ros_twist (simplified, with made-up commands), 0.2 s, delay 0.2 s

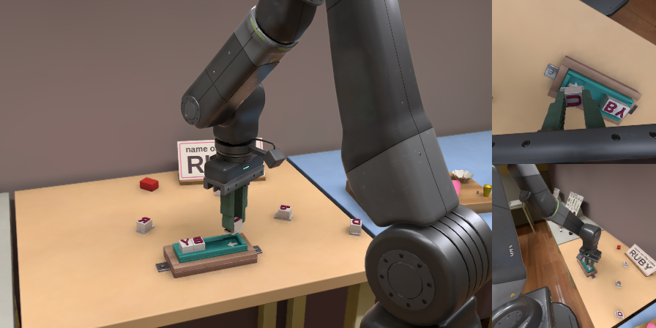R 444 130 78, 0 0 -100, -58 82 0, 22. Base. Camera -435 397 587, 87 -28 -40, -30 -95 3

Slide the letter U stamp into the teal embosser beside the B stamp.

twist: {linear: {x: 0.004, y: -0.002, z: -0.004}, angular: {x: 0.02, y: -0.03, z: 1.75}}
gripper: {position: 0.000}
cmd_vel: {linear: {x: 0.000, y: 0.000}, angular: {z: 0.00}}
